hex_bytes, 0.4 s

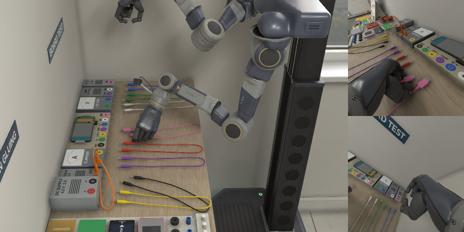R -161 659 1631, 0 100 0, -100 0 -3, 6, tips 17 32 106, 18 62 108, 6 43 74, -10 40 66, -21 39 60. L -137 1003 1378, -42 90 9, 19 -1 98, 9, tips 18 -30 106, 18 -64 108, 6 -43 74, -10 -40 66, -21 -39 59. Base. Camera 999, 0 55 84, 100 -1 0

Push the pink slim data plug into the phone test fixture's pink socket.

800800800800800800EFF800800800800800800800800800800800800800800800800800800800800800F938008008008068297F9800800800800800800800800800800800800
